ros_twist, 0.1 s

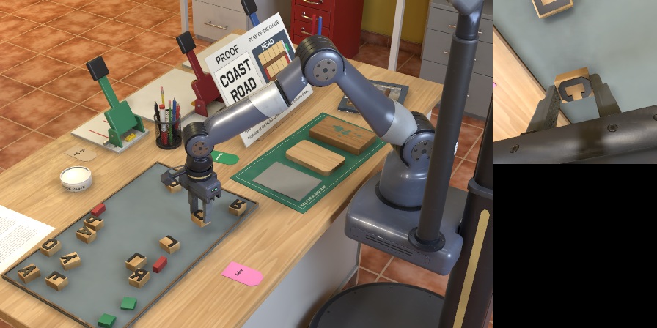R 452 397 66, 1 0 -100, 97 -23 1, 41. Base. Camera -419 1493 1189, 46 -68 -57, -83 -56 0

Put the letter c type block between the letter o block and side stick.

twist: {linear: {x: -0.004, y: -0.180, z: 0.068}, angular: {x: 0.02, y: -0.02, z: -0.52}}
gripper: {position: 0.035}
cmd_vel: {linear: {x: 0.000, y: 0.000}, angular: {z: 0.00}}
